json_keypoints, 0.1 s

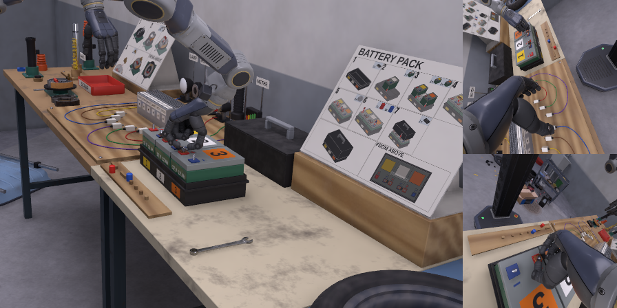R 478 -225 109, 0 1 -100, -61 80 1, 8, tips 18 31 107, 18 64 108, 6 43 74, -9 41 66, -21 39 59. L 420 269 252, -7 25 -97, -25 93 26, 85, tips 15 3 124, 21 -97 125, 4 -97 125, -12 -98 122, -27 -94 107. Base. Camera -91 -1344 534, 50 80 -32, 86 -51 6
{"right": {"points": [477.9, -225.4, 229.5, 486.1, -235.9, 109.4, 469.3, -213.8, 109.5], "thumb": [17.9, 30.6, 106.7], "index": [18.0, 63.6, 108.2], "middle": [6.0, 43.2, 74.4], "ring": [-9.5, 40.6, 66.4], "little": [-21.3, 38.9, 59.4]}, "left": {"points": [428.0, 239.1, 367.4, 407.1, 318.2, 265.2, 433.1, 220.5, 237.9], "thumb": [15.1, 3.0, 124.3], "index": [21.1, -96.5, 125.3], "middle": [3.8, -97.0, 125.3], "ring": [-12.5, -97.6, 121.7], "little": [-27.4, -94.5, 107.2]}, "base": [0.0, 0.0, 0.000]}

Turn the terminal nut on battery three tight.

{"right": {"points": [477.1, -221.9, 227.2, 489.0, -227.8, 107.1, 464.2, -215.1, 107.2], "thumb": [18.0, 30.6, 106.7], "index": [18.0, 63.4, 108.1], "middle": [5.8, 43.6, 73.7], "ring": [-9.5, 40.6, 66.5], "little": [-21.2, 39.1, 58.6]}, "left": {"points": [427.8, 239.6, 367.2, 406.8, 318.7, 264.9, 432.9, 220.5, 237.6], "thumb": [15.2, 3.4, 123.6], "index": [21.2, -96.7, 125.2], "middle": [3.7, -97.0, 125.0], "ring": [-12.4, -97.7, 121.6], "little": [-28.2, -97.4, 105.8]}, "base": [0.0, 0.1, 0.000]}
